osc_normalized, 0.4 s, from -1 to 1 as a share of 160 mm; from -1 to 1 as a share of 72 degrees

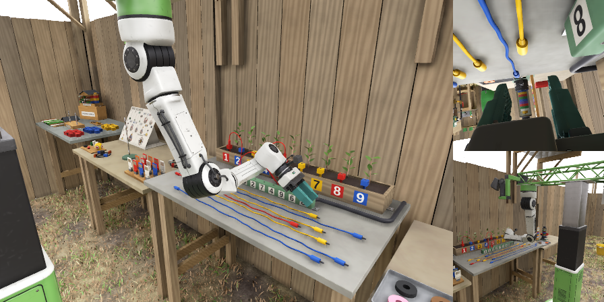R 744 -307 70, 11 -78 -61, 99 14 0, 44. Base. Camera -93 -712 538, 68 67 -30, 70 -72 -2

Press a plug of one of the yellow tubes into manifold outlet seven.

[0.015, -0.041, -0.170, 0.000, 0.000, 0.000, 0.59, 0.000, 0.000, 0.000]
